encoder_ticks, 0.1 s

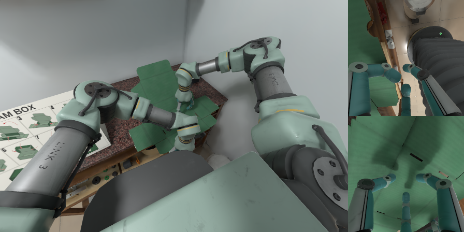R joints 99 42 -123 94 -105 73 20, 520 -283 853, 0 0 -100, -99 -13 0, 50, tips 0 -33 146, 28 17 146, -28 17 146. L joints 90 -21 -117 98 -115 75 -54, 283 -170 810, 0 0 -100, -89 -46 0, 9, tips 0 0 147, 17 -9 108, -16 -9 108. Torso joints 364. Base. Head -24 51. Camera 95 -34 1392, 56 -25 -79, -41 -91 0
3177,2530,644,3112,854,2884,2276,50,0,-33,146,28,17,146,-28,17,146,3071,1813,720,3159,736,2903,1432,9,0,0,147,17,-9,108,-16,-9,108,364,0,0,2048,1773,2633

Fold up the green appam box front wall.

3171,2530,643,3111,851,2878,2279,51,0,-34,146,28,17,146,-29,17,146,3071,1817,719,3152,740,2902,1421,9,0,1,147,17,-9,108,-16,-9,108,364,0,0,2048,1773,2633
